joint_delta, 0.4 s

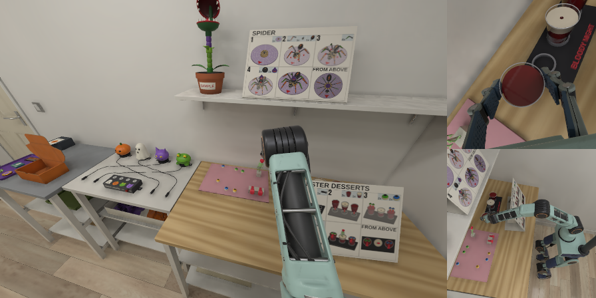R joints -8 50 -15 82 -44 32 -90, 715 -173 112, 37 -55 -75, -82 -57 1, 73. Torso joints 357. Base. Head 5 31. Camera 10 143 697, 85 7 -52, 9 -100 0

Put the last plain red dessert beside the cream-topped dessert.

R504498500502499497497494 B500500500 E500499
